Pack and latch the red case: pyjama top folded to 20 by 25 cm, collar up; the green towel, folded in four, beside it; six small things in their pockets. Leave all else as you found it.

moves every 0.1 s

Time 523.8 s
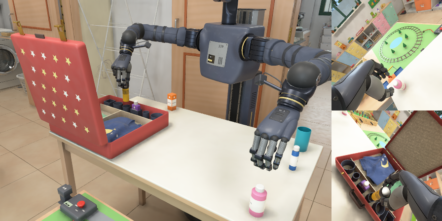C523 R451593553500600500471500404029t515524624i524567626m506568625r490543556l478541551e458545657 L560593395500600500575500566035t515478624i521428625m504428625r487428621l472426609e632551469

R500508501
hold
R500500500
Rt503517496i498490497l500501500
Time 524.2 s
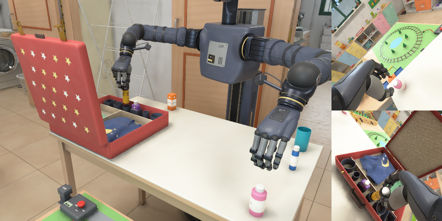C523 R451595553500600500471500404029t515524624i524567626m506568625r490543556l478541551e458546657 L560593395500600500575500566035t515478624i521428625m504428625r487428621l472426609e631551469

hold
hold
R500500500
R501503500
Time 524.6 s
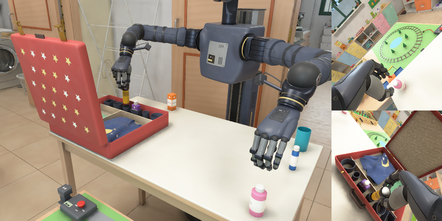C523 R451595553500600500471500404029t516524624i524567626m506568625r490543556l478542551e458546657 L560593395500600500575500566035t515478624i521428625m504428625r487428621l472426609e631551469

R501505500
R501506500
R501505499499500500500
R501505500
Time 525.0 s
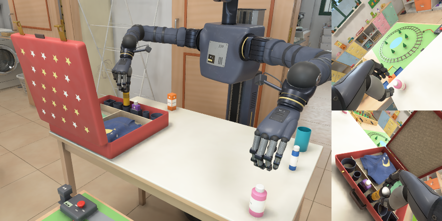C523 R452598553500600499471499404029t516524624i524567626m506568625r490543556l478542551e458547657 L560593395500600500575500566035t515478624i521428625m504428625r487428621l472426609e631551469

R501505500
R500506500
R500506500t501518496m500493498
R500505500
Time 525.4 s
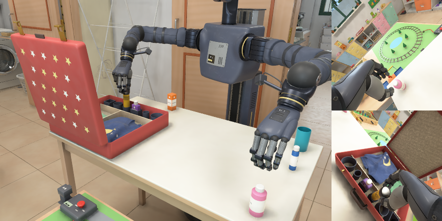C523 R452600553500600499471499404029t516524624i524567626m506568625r490543556l478542551e458548657 L560593395500600500575500566035t515478624i521428625m504428625r487428621l472426609e631551469

R500505500
R500505500
R500506501
R500505501
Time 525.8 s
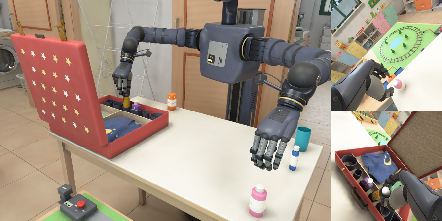C523 R452602553500600499471499404029t515524625i524567626m506568625r490543556l478542551e458549657 L560593395500600500575500566035t515478624i521428625m504428625r487428621l472426609e631551469

R500505500
R500505500
R500506500
R500506500
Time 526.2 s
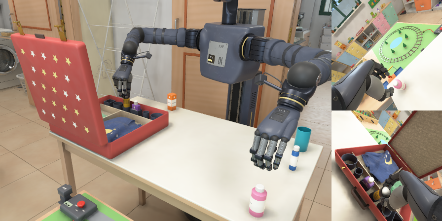C523 R452605553500600499471499404029t515524625i524567626m506568625r490543556l478542551e458550657 L560593395500600500575500566035t515478624i521428625m504428625r487428621l472426609e631551469

R500505500
R500503500t500518495
hold
hold
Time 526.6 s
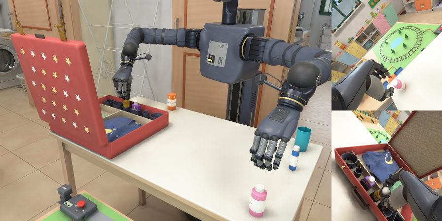C523 R452606553500600499471499404029t514524624i524567626m506568625r490543556l478542551e458551657 L560593395500600500575500566035t515478624i521428625m504428625r487428621l472426609e631551469

R500500501
R500502501
R500504500
R500505500501500500500
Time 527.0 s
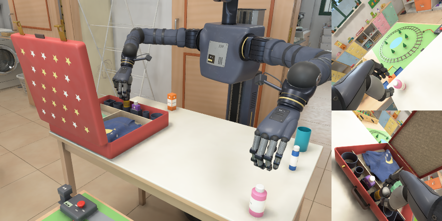C523 R452608553500600499471500404029t514524624i524567625m506568625r490543556l478542551e458551657 L560593395500600500575500566035t515478624i521428625m504428625r487428621l472426609e631551469

R500505500
R500506501
R500506501t503517495
R500505500
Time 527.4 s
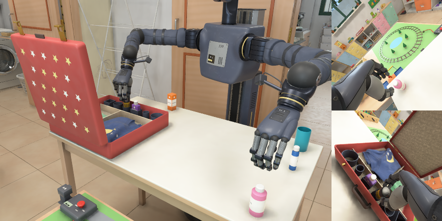C523 R452610553500600500471500404029t514524624i524567625m506568625r490543556l478542551e458552656 L560593395500600500575500566035t515478624i521428625m504428625r487428621l472426609e631551469

R500505500
hold
hold
R500501500t501514497i499492498m500494498
Rt500505499i500497499m500498499
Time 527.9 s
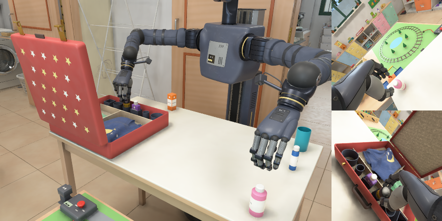C523 R452611553500600500471500404029t515524624i524567625m506568625r490543556l478542551e458553656 L560593395500600500575500566035t515478624i521428625m504428625r487428621l472426609e631551469

Rt500499500i500501500m500501500
Rt500498500i500502500m500502500
Rt500497500i500503500m500503500
Rt500497500i500504500m500504500
Rt500495500i500507500m500506500r500499502l500500502
